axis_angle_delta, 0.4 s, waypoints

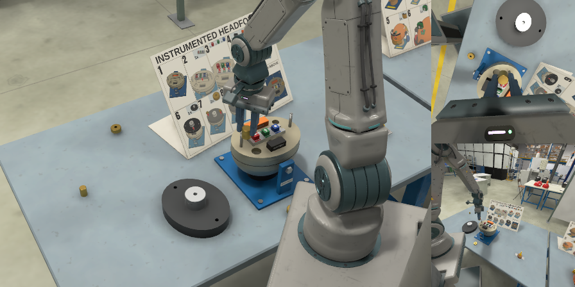R 317 -237 210, 0 0 -100, 99 -14 0, 23. Base. Camera 82 771 1079, 22 -71 -66, -95 -30 1

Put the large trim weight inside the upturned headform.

position: -2.4 -1.3 -4.1; rotation: -0.06 0.18 0.98 1.9; gripper: 0.0
base: 0.0 0.0 0.0
